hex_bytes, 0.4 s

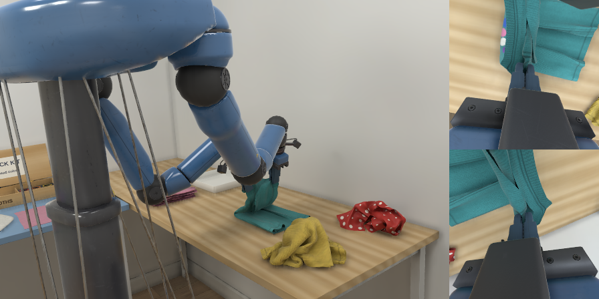R 155 438 1510, -5 94 33, -53 -30 79, 6. L 50 438 1430, 20 94 26, 58 10 -81, 6. Base. Camera 1368, -1 20 98, 100 7 0

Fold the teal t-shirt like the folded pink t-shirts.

8086138877A4872864ECB7AF9D38E085E7BB824EDE800800800
